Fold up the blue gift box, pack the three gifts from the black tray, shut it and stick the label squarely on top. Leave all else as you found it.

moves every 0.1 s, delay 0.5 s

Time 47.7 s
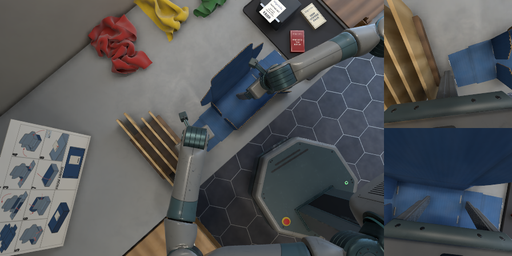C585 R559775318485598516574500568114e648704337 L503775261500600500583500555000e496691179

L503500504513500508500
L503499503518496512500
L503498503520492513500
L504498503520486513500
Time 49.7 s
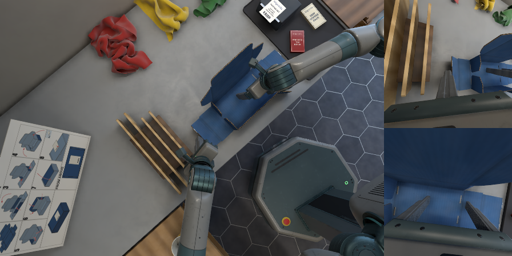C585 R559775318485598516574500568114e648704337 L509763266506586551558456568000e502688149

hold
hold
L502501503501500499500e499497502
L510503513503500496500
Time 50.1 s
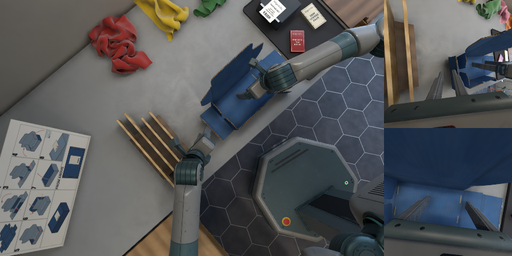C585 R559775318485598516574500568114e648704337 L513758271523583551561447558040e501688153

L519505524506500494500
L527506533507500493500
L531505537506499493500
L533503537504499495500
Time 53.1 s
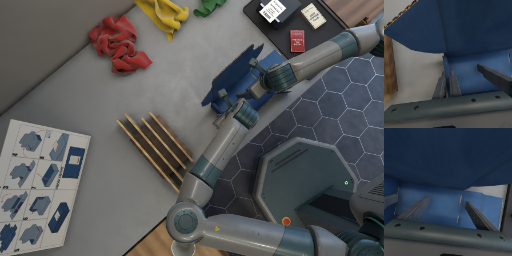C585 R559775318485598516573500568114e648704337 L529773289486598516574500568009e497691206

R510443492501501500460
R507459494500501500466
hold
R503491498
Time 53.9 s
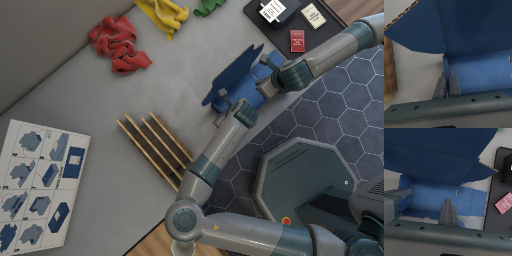C585 R563754314486598517574499567000e649691340 L529773289486598516574500568009e497689207

R509494465465533502500
R501497468463535502500e521537505
R495499472462535502500
R492500474462535502500
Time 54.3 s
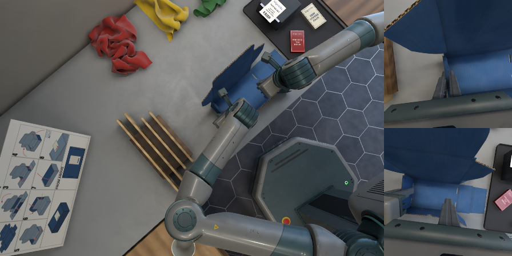C585 R565752311486599509579505561000e651692340 L529773289486598516574500568009e497689207

R490500476462535502500
R489500477462535502500
R488499478463534502500
R486499479463534503500
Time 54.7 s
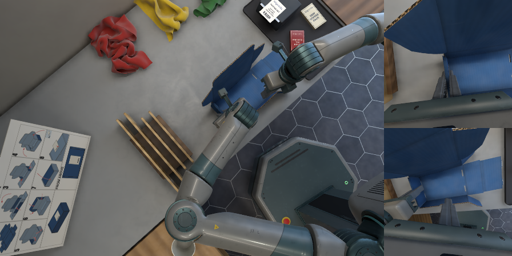C585 R566751301481596477594524523000e657703342 L530773289486598516574500568009e497689207

R482499479465533503500
R470502476469529502500
R457505472473525502500
R446508469477521502500
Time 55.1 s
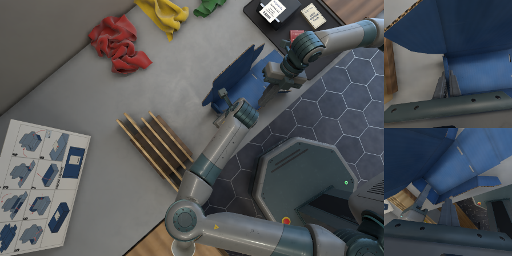C585 R562751293466580451594525476000e666719342 L529773289486598516574500568009e497689207

R443510469480519502500e473531467
R458511477486513502500
R476513486
R491514495
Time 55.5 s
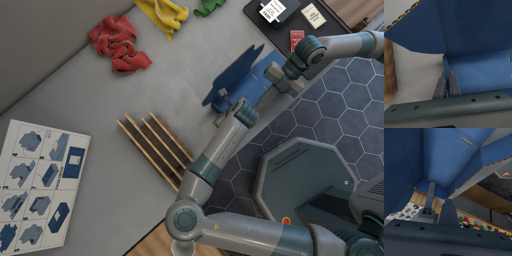C585 R554752286446560441579512440000e671734336 L530773289486598516574500568009e497689206

R498515498
R500516499500501500500
R500519499 L501500500500500500508
R500519499
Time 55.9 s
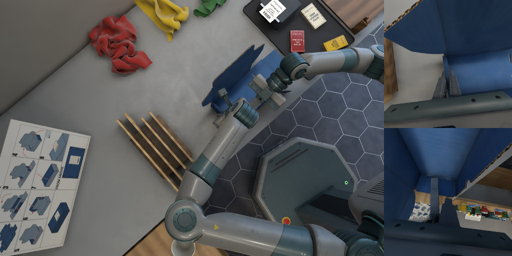C585 R540755279436549440569502428000e665741329 L529773289486598516574500567009e497689207

hold
hold
hold
hold
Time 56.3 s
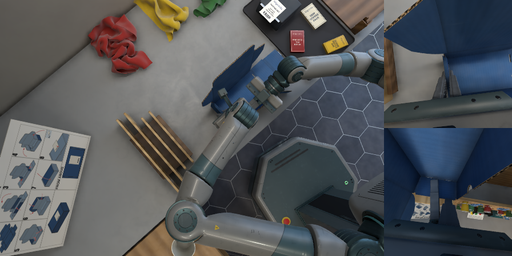C585 R539758279434546441567501426000e666745326 L529773289486598516574500567009e497689206

hold
hold
hold
hold
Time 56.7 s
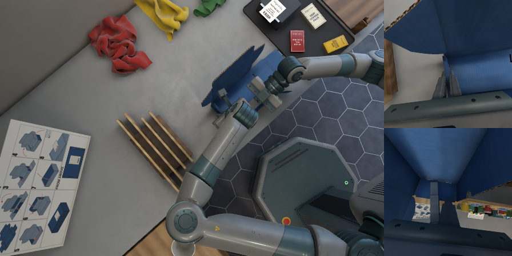C585 R539759279434546441567501426000e666746326 L529773289486598516574499567009e497690206

hold
R498511495
R498512495 L502500501499499500510
R498512495 L502500501499499500503
L502500501499499501494
L503499501500500501486
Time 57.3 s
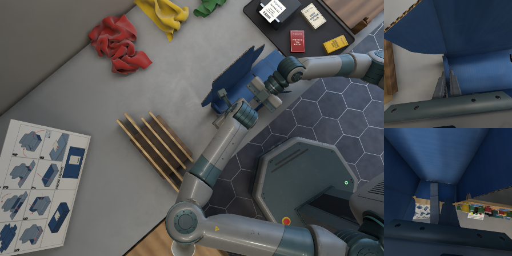C585 R539760279434546441567501426000e666746326 L529773289486598516574499567010e497690206

L503499501
hold
hold
R499500497
R499495497
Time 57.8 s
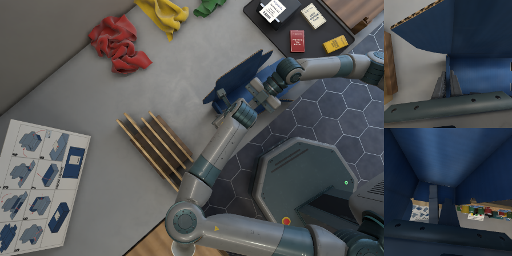C585 R539762279434547441567501426000e666747325 L529773289487598516574499567011e497690205

R499489496
R499485496 L504499501499497500510
R498485494 L504500501499498500507
hold
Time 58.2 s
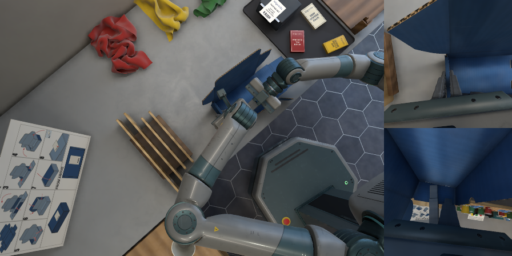C585 R539762279434547441567501426000e666747325 L529773288487598516575499566011e497690205

hold
L501499500
hold
L501499500500499500492
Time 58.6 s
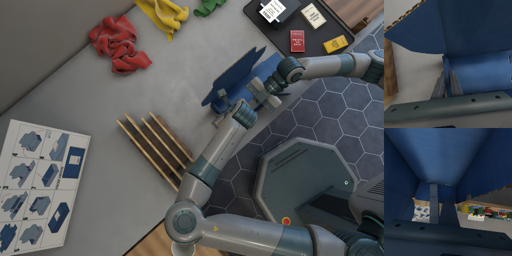C585 R538759278435548441567501426000e665745326 L530773289487598516575499567021e497689206

L501499500500499500492
L502499500500499501495
L502499500500500501495
R500501498
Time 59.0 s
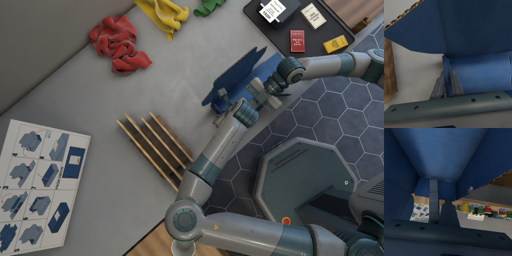C585 R538758278435548441567501426000e665744326 L530773289486598515574500567016e497690207

R500506498 L502499501
R500510498
R500515498
R500517498 L502499501500499500509
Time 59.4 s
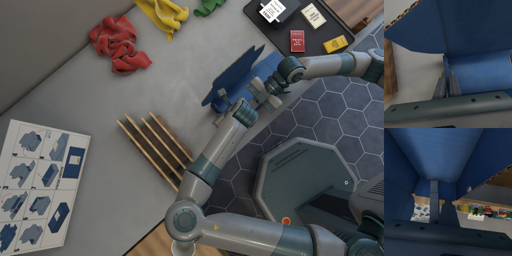C585 R538758279435548441567501426000e665744327 L529773289486598515574500567009e497690206

R500517498
hold
hold
hold
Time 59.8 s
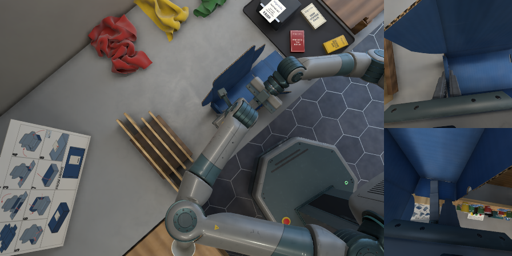C585 R538758279434547441567501426000e665745326 L529773289486598515574500567009e497690206

hold
hold
hold
hold
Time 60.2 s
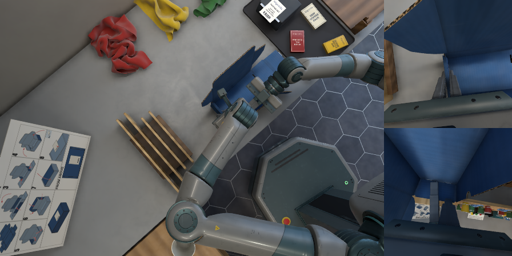C585 R539760279434546441567502426000e666746326 L529773289486598515574500567010e497690206

L502499501500500500504
hold
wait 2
R499512496 L502499501500499501500
R499514496
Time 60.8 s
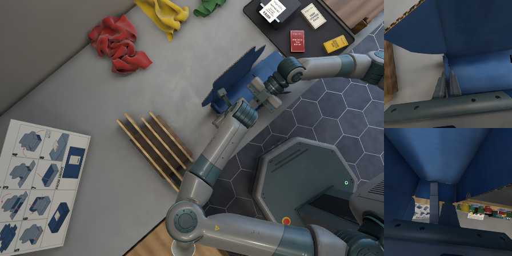C585 R539760279434546441567502426000e666746326 L529773289486598515574500567010e497690206

R499515496
hold
R498515496
hold
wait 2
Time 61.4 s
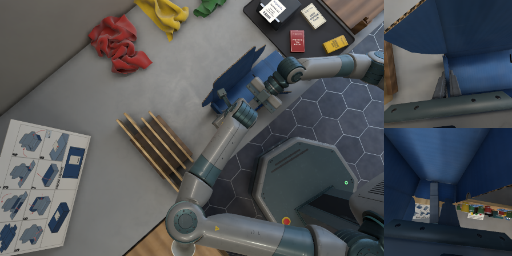C585 R539760279434546441567502426000e666746325 L529773289487598515574500567009e497690206

hold
hold
R498512495
hold
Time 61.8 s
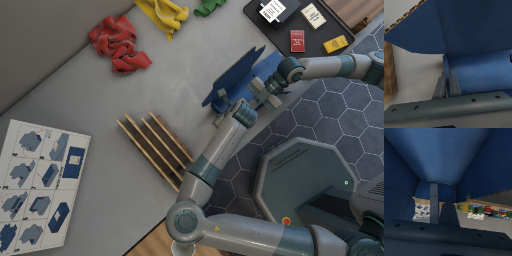C585 R539760279434545441567502426000e667747325 L529773289487598516574499567009e497690206

R499504496
R500495497
R502484498
R503474499
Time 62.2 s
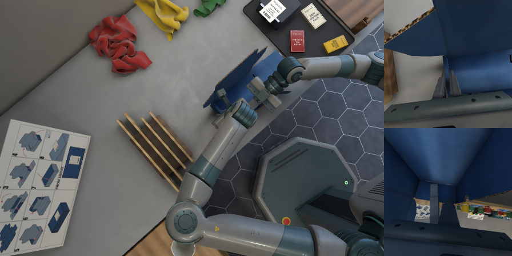C585 R539761280434546441567502426000e667747325 L529773289487598516574499567009e497690206

R510471502 L497499497
R520478509 L490499491
R527484512 L484499486
R530488513e525495515 L480500483
R524491510 L484500486
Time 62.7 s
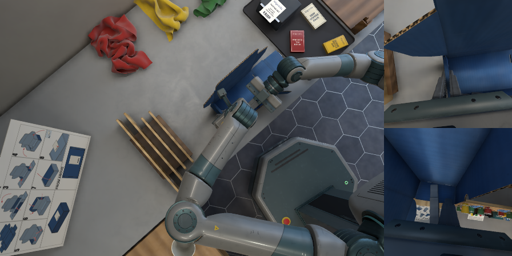C585 R539759279435548441567501426000e666745327 L529773289486598515574500567009e497690207

L490500490500500500519
hold
hold
R502499500 L500499500
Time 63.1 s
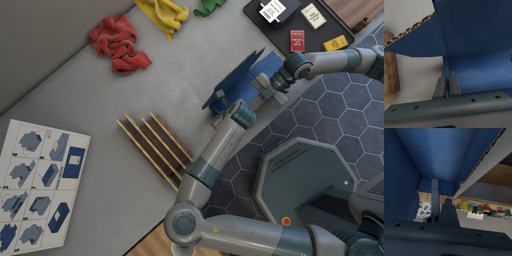C585 R544752282435548442567501426000e671742331 L526773286486598515574500568009e497689201

L501498500
L501482500
R502499499500500500510 L501461500
R504500500501500500508 L503443501e499474500
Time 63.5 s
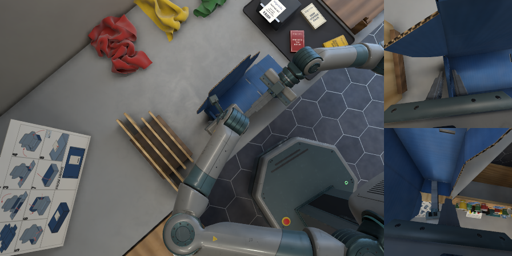C585 R549751284435548441567501426000e674742333 L523773283486598515574500568028e496689198

R509500502501500499532 L507437503e500471503
R526501508504500496500 L517451510e502477517
R547502516507500492500 L529474518e504488531
R565502518511500488500 L530501519e505500534
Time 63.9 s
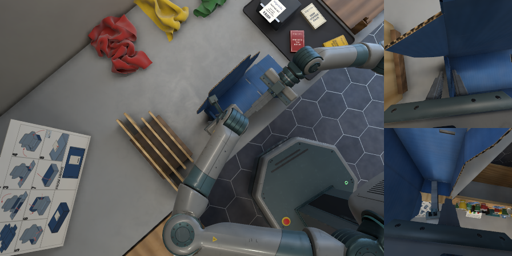C585 R549751284435548441567501426000e674742333 L522772283486598515574500568028e496688198

R574503517514500485500 L523521514
R577504513515500483500 L512533506
R576505510516500482500 L505539501
R570509510517500482500 L502540499
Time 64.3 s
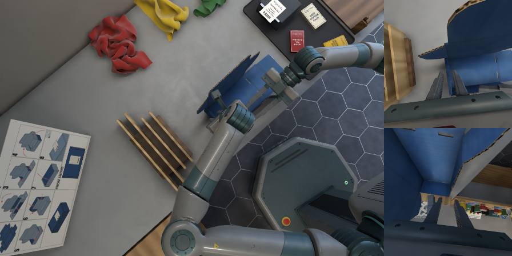C585 R551751284435549442567501426042e676741334 L524756284486598516574499568028e496681198

R562512513517500482500 L501539500
R547512512513499485500 L501536500
R530509508509499489500 L501531500e502516504
L501522499e502511504
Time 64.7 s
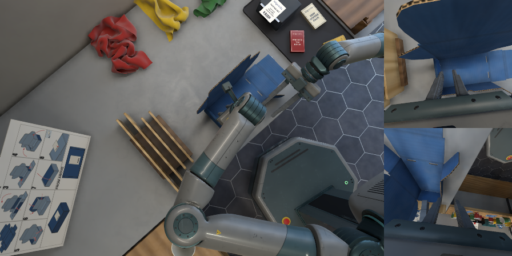C585 R575752290444567451567501426042e692731344 L531760289486598515574500568028e497684207

L501512499e501503503
Le501502503
hold
hold
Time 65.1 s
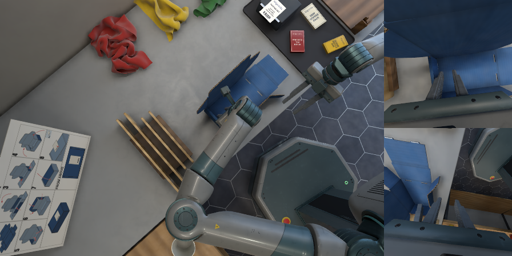C585 R593756294457583464567502426042e698723348 L532772289486598515574500568028e498690208

hold
hold
hold
hold
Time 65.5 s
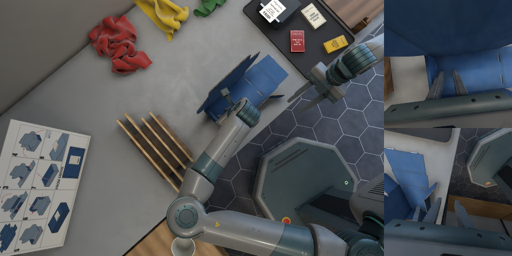C585 R595757294461585466568502426042e697722348 L532775289486598516574500568028e498690208

hold
hold
L501508499
L501511499
L501513499
R500500501
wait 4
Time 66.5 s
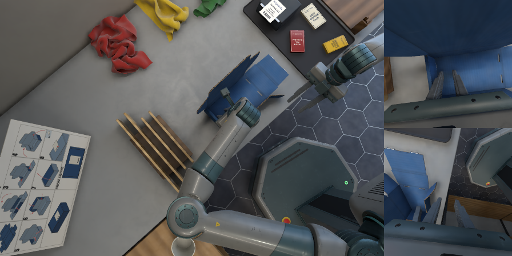C585 R595757294461585466568501426042e697722348 L532775289486598516574500568028e498690209

R500518502 L501514499
R499534505498501500500 L501515499
R493538513497501501500 L501516499
R486529523496501503500 L501517499
R478517531495500505500
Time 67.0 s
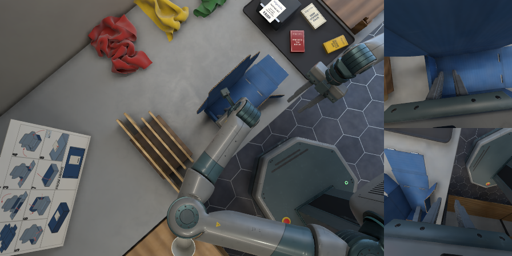C585 R595757294461585466568501426042e697722348 L532775289486598515574500568028e498690209

R473509536494500506500
R468505534494500507500
R464502529493500509500e488507496
R460503513491500511500
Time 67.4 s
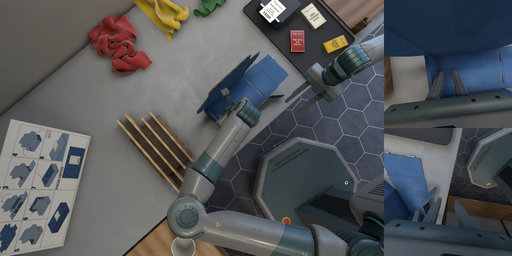C585 R595764296461585464567500426042e699727346 L532775289486598516574500568028e498691209

R458503497490501512500
R460503483490501512500
R465502475492501510500
R476501479
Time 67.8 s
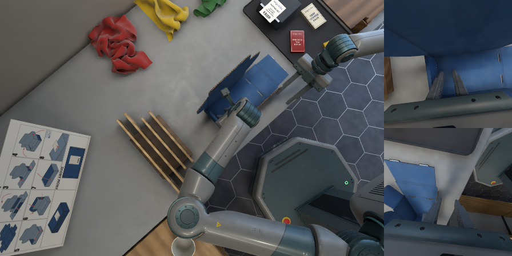C585 R586769307455579459568500426042e698731344 L532775289486598515574500568028e498691209

R487500487497500503500
R494500495
hold
hold
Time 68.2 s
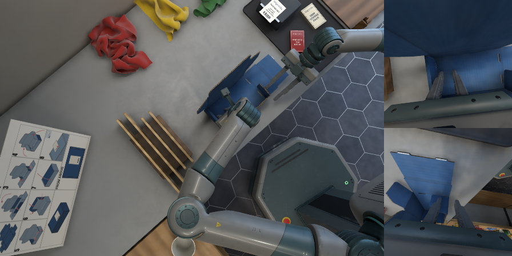C585 R574770306446569451568500426042e693737340 L532775289486598515574500568028e498691209

R500500500500500500460
R500500500500500500460
R500500500500500500475
hold
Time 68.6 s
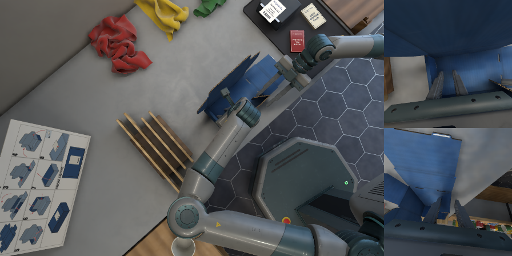C585 R569770302444565449567500426042e691739339 L532775289486598515574500568028e498691209

hold
hold
R500500500500500500500
hold
